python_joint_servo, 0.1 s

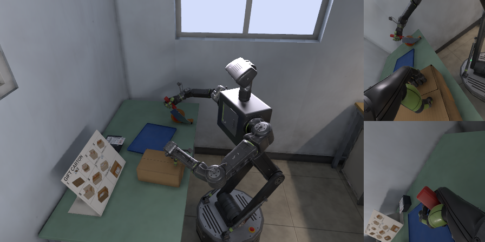R joints 130 134 -126 79 135 -48 26, 290 -632 172, 78 63 -9, 52 -71 -47, 0, tips 18 40 120, 20 37 100, 6 31 76, -8 26 74, -19 27 73. L joints 67 17 -79 86 97 -67 -53, 402 -65 119, 0 -1 -100, 41 91 -1, 43, tips 16 -21 124, 21 -79 125, 4 -79 125, -12 -80 122, -28 -82 110. Torso joints 426. Base. Camera 744 988 1177, -28 -77 -57, -94 35 -1
right.servo_j([2.267, 2.341, -2.194, 1.382, 2.354, -0.842, 0.461])
right.gripper.move(0.000)
right.move_thumb(0.018, 0.040, 0.120)
right.move_index(0.020, 0.037, 0.100)
right.move_middle(0.006, 0.031, 0.076)
right.move_ring(-0.008, 0.026, 0.074)
right.move_little(-0.019, 0.027, 0.073)
left.servo_j([1.174, 0.293, -1.383, 1.507, 1.691, -1.171, -0.923])
left.gripper.move(0.043)
left.move_thumb(0.016, -0.021, 0.124)
left.move_index(0.021, -0.079, 0.125)
left.move_middle(0.004, -0.079, 0.125)
left.move_ring(-0.012, -0.080, 0.122)
left.move_little(-0.028, -0.082, 0.110)
torso.move(0.426)
base.move(0.000, 0.000, 0.000)

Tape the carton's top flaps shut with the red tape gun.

right.servo_j([2.204, 2.327, -2.133, 1.434, 2.352, -0.830, 0.523])
right.move_thumb(0.014, 0.052, 0.115)
right.move_index(0.019, 0.030, 0.100)
right.move_middle(0.006, 0.032, 0.072)
right.move_ring(-0.008, 0.027, 0.071)
right.move_little(-0.016, 0.027, 0.071)
left.servo_j([1.166, 0.297, -1.392, 1.500, 1.680, -1.168, -0.930])
left.gripper.move(0.048)
left.move_thumb(0.015, -0.016, 0.124)
left.move_index(0.021, -0.078, 0.126)
